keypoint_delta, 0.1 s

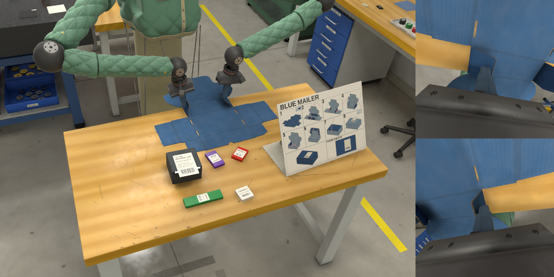R -68 1118 1425, 14 99 6, -91 15 -38, 0. L 125 1117 1506, -13 99 -5, -92 -14 -38, 0. Base. Camera 1177, 3 68 73, 100 -4 0

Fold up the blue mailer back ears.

R516516508502500499502501499 L483516494497500498497501498
